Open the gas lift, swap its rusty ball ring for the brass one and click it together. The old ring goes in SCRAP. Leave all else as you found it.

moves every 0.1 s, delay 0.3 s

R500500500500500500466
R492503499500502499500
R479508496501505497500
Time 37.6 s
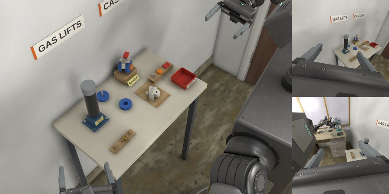C552 R562683471432514428427489567110e664710515 L456703352473520594594526522110e519713248

R465512494501508494500
R456515493501510493500
R451518492502511492500e451499520
R447520491502512491500
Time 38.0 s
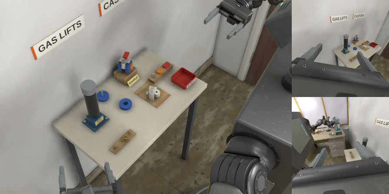C552 R555685470429517432430491571076e661706518 L456703352473520594594526522110e519713248

R445520491502513491500
R443521491502513490500
R443521490502513490500
R443520490502513490500
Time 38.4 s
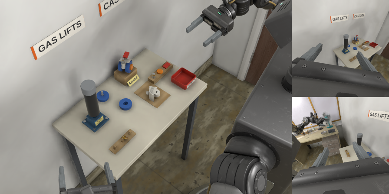C552 R536693467422526443440496580076e639708525 L456703352473520594594526522110e519713248

R444520490503514491500
R444520491503514491500
R444521491503514491500e431488488
R444521490502513490500e437480488
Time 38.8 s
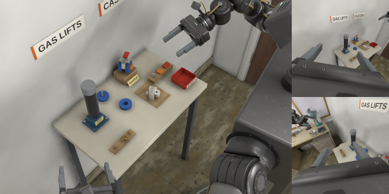C552 R514700463418537457454501589076e608711524 L456703352473520594594526522110e519713248

R445521491502513490500e441474486
R445521491502513490500e442474481
R446521491502514491500e446474479
R445520490502514491500
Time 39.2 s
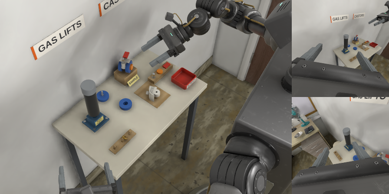C552 R493708459417549473470503595076e584705519 L456703352473520594594526522110e519713248

R446520490502514491500
R446520490502513491500
R446521490502513491500
R446521490502513491500
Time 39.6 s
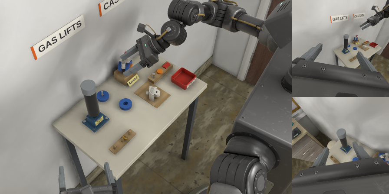C552 R472716456420559488488503599076e563697509 L456703352473520594594526522110e519713248

R452518491502512492500
R464516494502509494500
R478512497501505496500
R490509499
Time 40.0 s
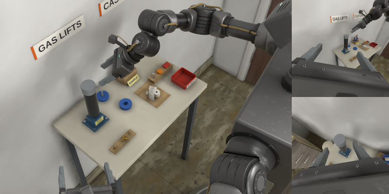C552 R452724452427568502504501600076e546692492 L456703352473520594594526522110e519713248

R496505500
R499504500
hold
hold
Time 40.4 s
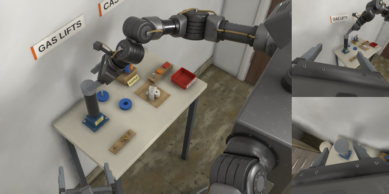C552 R446728452430571506509500600076e542691486 L456703352473520594594526522110e519713248

R500500500
hold
hold
hold
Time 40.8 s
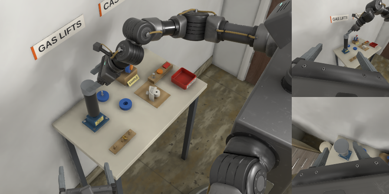C552 R446728452430571506509500600076e542691486 L456703352473520594594526522110e519713248

R496507500
R492513501
R490519502
R489519502
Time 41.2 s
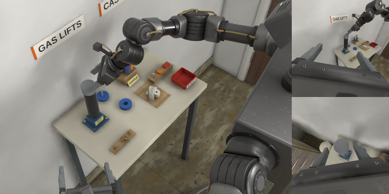C552 R446729452430571506509500600076e542692486 L456703352473520594594526522110e519713248

R490518502
R491515501
R495510501
hold
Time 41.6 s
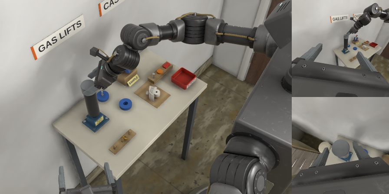C552 R441736452430571506508500600076e541695484 L456703352473520594594526522110e519713248

hold
R500499501500500501460
R500499500500500500460
R500500500500500500460
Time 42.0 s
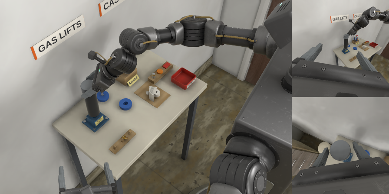C552 R440739452430571506509500600076e541696483 L456703352473520594594526522110e519713248

R500500500500500500460
R500500500500500500490
R500500500500500500490
R500500500500500500490
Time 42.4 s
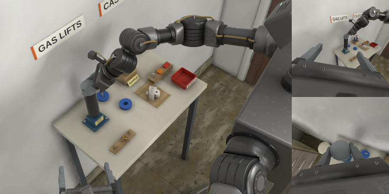C552 R440739453430571506509500600055e541696483 L456703352473520594594526522110e519713248

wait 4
R500494500
R500488500
R500483500
R501483500
R501484500
R501483499
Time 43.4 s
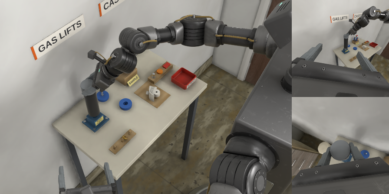C552 R440736453430571506509500600055e541694483 L455703352473520594594526522110e519713248

R503481496500501500500
R508481490500502500500
R519490477500503500500
R529504466500504500500
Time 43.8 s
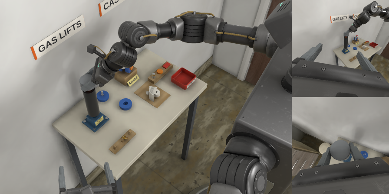C552 R440730452430571506509500600055e540690483 L456703352473520594594526522110e519713248

R532522463500505500500
R528536467500505500500
R520549477
R511555487
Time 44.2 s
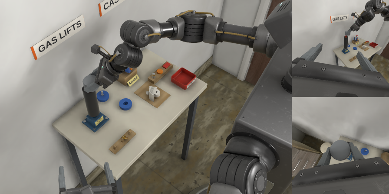C552 R448728443430570509513500599055e539693480 L456703352473520594594526522110e519713248

R506559495
R503559498
R501559500500500500500
R500560500
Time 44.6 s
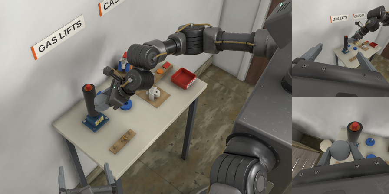C552 R455746435430571512516500599055e541705478 L456703352473520594594526522110e519713248

R500559501
R501558501
R501551501
R500543500
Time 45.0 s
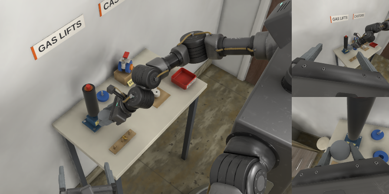C552 R455769435431571512517500599055e545714478 L456703352473520594594526522110e519713248

R500530500
R500520500
R500510500
hold
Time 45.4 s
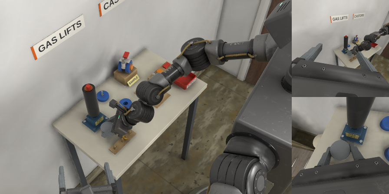C552 R455788435430571512517500599055e546719474 L456703352473520594594526522110e519713248

hold
hold
R500500501500500500521
hold
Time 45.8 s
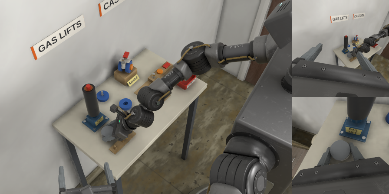C552 R455792435430571512516500599055e547720473 L456703352473520594594526522110e519713248

hold
hold
R500491500
R500477500
R500460500
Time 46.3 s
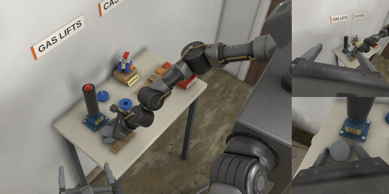C552 R455792435430571512516500599076e547720473 L456703352473520594594526522110e519713248

R500447500
R500440500
R500436500
R499437501
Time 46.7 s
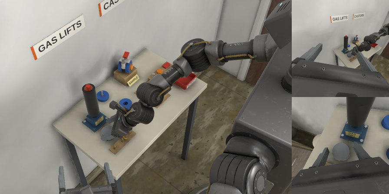C552 R455782435430571512516500599076e546716477 L456703352473520594594526522110e519713248

R498437502
R495438508500499501460
R490441517500498502460
R484447528501497503460
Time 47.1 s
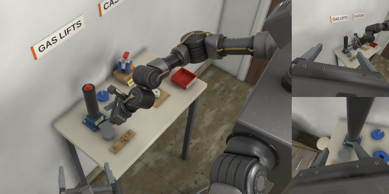C552 R455758435430570512516500599076e543708479 L456703352473520594594526522110e519713248

R480455537501496505467
R479469536501496505500
R481487529500497504500
R486499516
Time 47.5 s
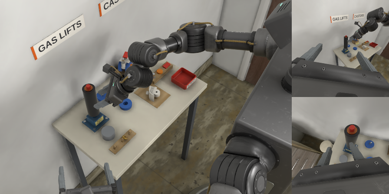C552 R451736442428568510513500599042e542697484 L456703352473520594594526522110e519713248

R493503507
hold
R500500500500500501500
hold
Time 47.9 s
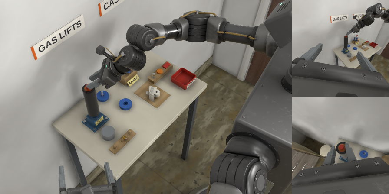C552 R444731452424565507510500600031e544695488 L456703352473520594594526522110e519713248

hold
hold
hold
R498505500
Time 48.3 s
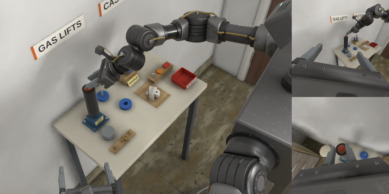C552 R444731452424564507510500600031e544695489 L456703352473520594594526522110e519713248

R495509501
R493513501
R494511501
R496507500
hold
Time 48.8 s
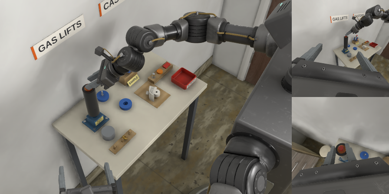C552 R442733452424564507510500600031e544696488 L456703352473520594594526522110e519713248

hold
R501500500500500500469
hold
hold
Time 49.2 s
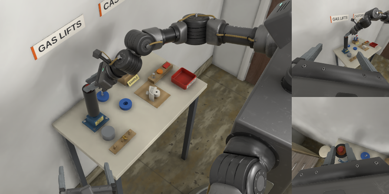C552 R441736452424564507510500600031e544697487 L456703352473520594594526522110e519713248

hold
hold
hold
hold
hold
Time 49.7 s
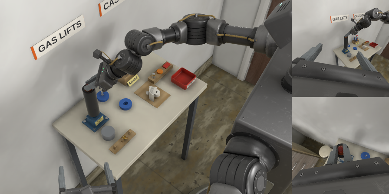C552 R441736452424565507510500600017e544697487 L456703352473520594594526522110e519713248

R500493500
R500487500
R500481500
R501476500
R503477500
R505477500500501500500e498491500
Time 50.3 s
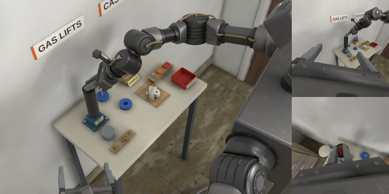C552 R441734452424565507510500600017e543695487 L455704352473520594594526522110e519713248

R518494499500502500500e505504506
R532519498500504500500e512521509
R538538498500504500500e518533512
R535544499500504500500
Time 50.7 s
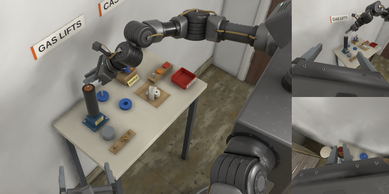C552 R442725452424564508510500599017e543692488 L455703352473520594594526522110e519713248

R529549499500503499500
R524552498500503499500
R519555498
R514555499500501500500
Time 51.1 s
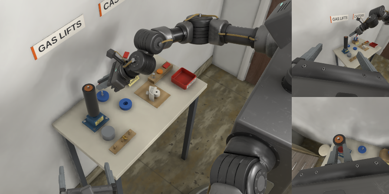C552 R456739452424564512516500599017e550705492 L456703352473520594594526522110e519713248

R508557501
R504557500500501501500
R501558500
R500555500
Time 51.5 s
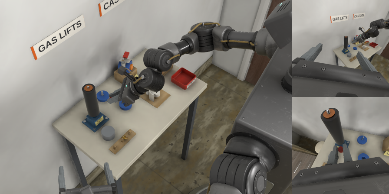C552 R462759451425565514518500598017e557715494 L456703352473520594594526522110e519713248

R500548500
R500540500
R500528500
R500519500
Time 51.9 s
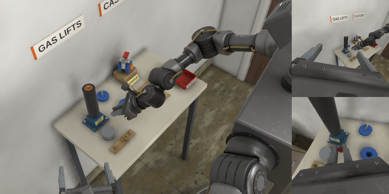C552 R463781451425565515519500598017e558720491 L456703352473520594594526522110e519713248

R500509499
hold
R501500500
hold
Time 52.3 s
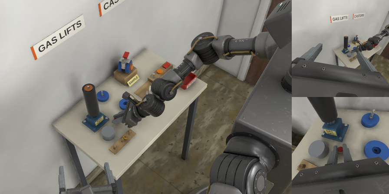C552 R463792451425564514519500598017e558723488 L456703352473520594594526522110e519713248

hold
hold
R500500500500500500514
hold
hold
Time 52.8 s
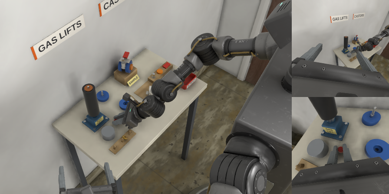C552 R463792451425564514519500598017e558723488 L456703352473520594594526522110e519713248

hold
R501498500
R506487499
R512472498500499500539
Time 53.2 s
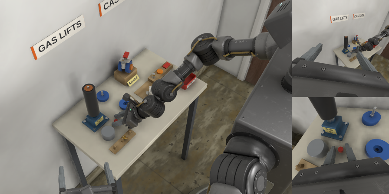C552 R463792451425564514519500598031e558723488 L456703352473520594594526522110e519713248

R516456497
R515446498
R510441499500499500500
R505439500500498501500
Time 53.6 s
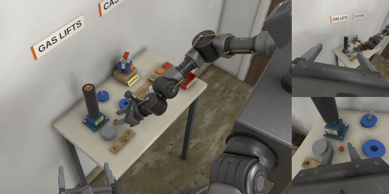C552 R467783450425564514518500598059e560721493 L456703352473520594594526522110e519713248

R502437501500497501500
R501436501
R500437501500498500500e482479495
R499437500501498501500e476467495
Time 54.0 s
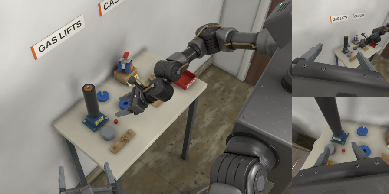C552 R470760450424564512515500599070e562716498 L456703352473520594594526522110e519713248

R497437500501498501500e474447501
R493439501500498500500e476430504
R486442502500497500500e483422507
R477451503500497500500e489434502
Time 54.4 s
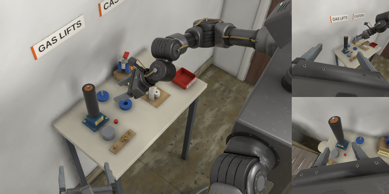C552 R470736450422562510512500599070e554705497 L456703352473520594594526522110e519713248

R465478503500497501500e493471497
R457509504500497501500
R457537504
R461546504
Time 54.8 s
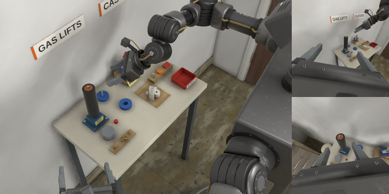C552 R461718451422562507509500600070e549681498 L456703352473520594594526522110e519713248

R466551503
R472549502
R479540501
R485530501
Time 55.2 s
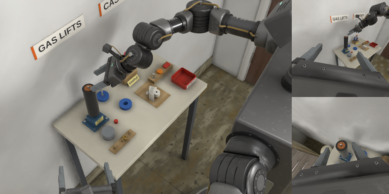C552 R446733452422562505507500600070e546691493 L455703352473520594594526522110e519713248

R489523501
R491520500
R495513500
hold
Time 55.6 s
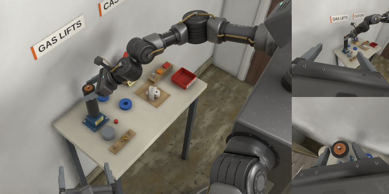C552 R439746453421561505507500600070e545697488 L456703352473520594594526522110e519713248

R500500500
R500500500500499500460
R500500500500499500460
R500500500500500500460
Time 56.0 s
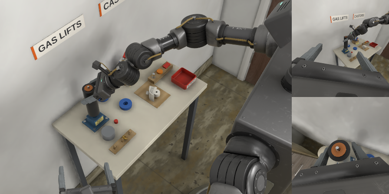C552 R437749452421561505507500600070e544699487 L456703352473520594594526522110e519713248

R500499500500500500460
R500499500500500500490
R500499500500500500490
R500499500500500500490
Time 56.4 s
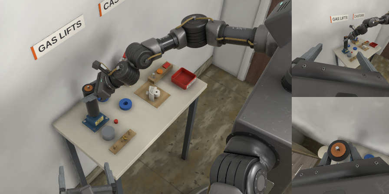C552 R437749452421561505506500600049e544699487 L456703352473520594594526522110e519713248

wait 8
R501488500
R501476500
R500464500
R501460500
R501458500
R501459500
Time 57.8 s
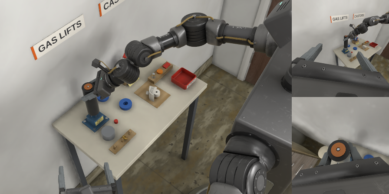C552 R437744453421561505506500600049e544695488 L455703352473520594594526522110e519713248

R500458500
R500458499
R500458499
R500459500
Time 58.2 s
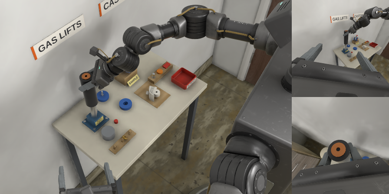C552 R437729453421562505506500600049e542686488 L455703352473520594594526522110e519713248

R500458501
R502460502
R506466507500501500500
R511475515500502501500
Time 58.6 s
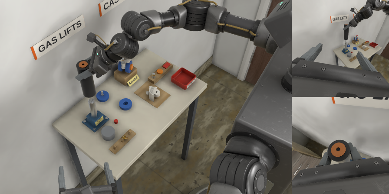C552 R437713452421562505506500600049e541676487 L455703352473520594594526522110e519713248

R519500524500503501500
R524526531500503500500
R525546532
R521552529500502500500
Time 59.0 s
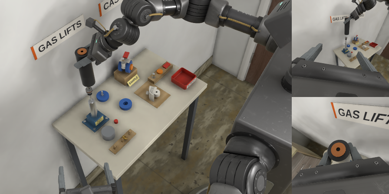C552 R440702456421561506508500600049e543671491 L455703352473520594594526522110e519713248

R517556521500502500500
R513558515
R509560508
R505561505
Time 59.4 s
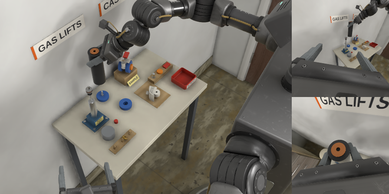C552 R448718467421561509511500599049e552684502 L456703352473520594594526522110e519713248

R502560502
R501560501
R501553499
R501545499
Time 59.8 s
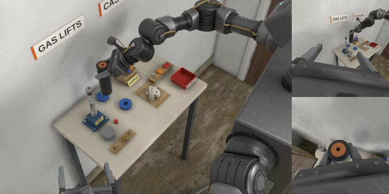C552 R451742471421561509512500599049e557699503 L456703352473520594594526522110e519713248

R500531499
R501522499
R501510499
hold
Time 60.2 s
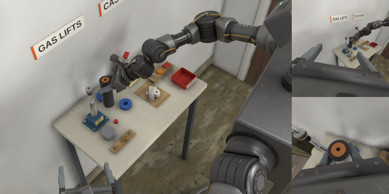C552 R451762471422561509512500599049e559708500 L455703352473520594594526522110e519713248

hold
R500499500500500500521
hold
hold
